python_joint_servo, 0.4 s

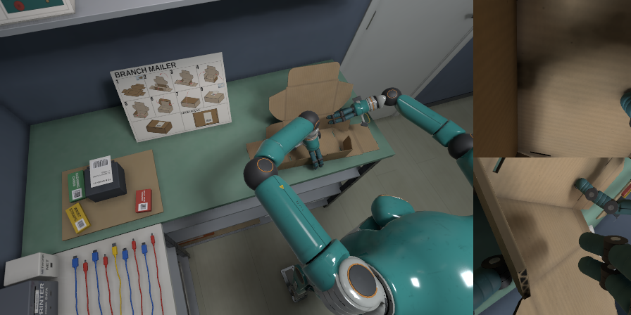R joints 58 46 -46 64 125 -59 -117, 589 -112 72, 16 87 -46, -59 46 66, 46, tips 0 -33 146, 12 30 146, -12 30 147. L joints 89 39 -86 82 105 -64 -123, 477 19 25, -10 -28 -95, 99 0 -10, 114, tips 0 68 145, 12 -64 146, -12 -64 147. Torso joints 486. Base. Camera 93 478 959, 43 -15 -89, -30 -95 1
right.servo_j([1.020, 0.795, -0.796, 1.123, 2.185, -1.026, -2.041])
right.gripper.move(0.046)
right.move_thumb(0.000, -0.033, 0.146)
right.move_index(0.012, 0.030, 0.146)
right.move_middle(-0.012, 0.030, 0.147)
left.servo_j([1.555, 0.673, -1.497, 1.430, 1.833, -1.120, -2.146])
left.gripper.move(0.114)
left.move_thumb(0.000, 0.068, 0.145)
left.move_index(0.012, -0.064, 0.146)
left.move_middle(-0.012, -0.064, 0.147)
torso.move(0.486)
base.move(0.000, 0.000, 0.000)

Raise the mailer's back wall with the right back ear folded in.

right.servo_j([0.971, 0.782, -0.709, 1.131, 2.170, -1.147, -2.430])
right.gripper.move(0.029)
right.move_thumb(0.000, -0.025, 0.144)
right.move_middle(-0.012, 0.029, 0.146)
left.servo_j([1.540, 0.654, -1.497, 1.392, 1.856, -1.140, -2.175])
left.gripper.move(0.111)
left.move_thumb(0.000, 0.065, 0.146)
left.move_index(0.012, -0.062, 0.147)
left.move_middle(-0.012, -0.063, 0.147)
